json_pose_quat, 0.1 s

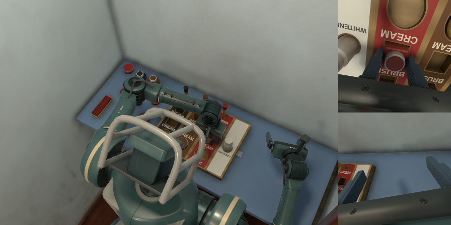R 500 -249 128, 74 40 -54, 35 -92 -19, 110. L 411 14 45, 0 1 -100, -1 100 1, 41. Base. Camera -233 -288 1369, 42 33 -84, 52 -85 -7
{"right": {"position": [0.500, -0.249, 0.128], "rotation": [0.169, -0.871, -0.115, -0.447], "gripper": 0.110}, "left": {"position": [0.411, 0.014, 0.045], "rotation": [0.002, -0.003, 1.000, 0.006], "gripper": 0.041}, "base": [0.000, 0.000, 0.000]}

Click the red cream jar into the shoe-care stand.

{"right": {"position": [0.502, -0.249, 0.127], "rotation": [0.169, -0.871, -0.115, -0.446]}, "left": {"position": [0.411, 0.015, 0.024], "rotation": [-0.001, -0.003, 1.000, 0.006], "gripper": 0.028}}
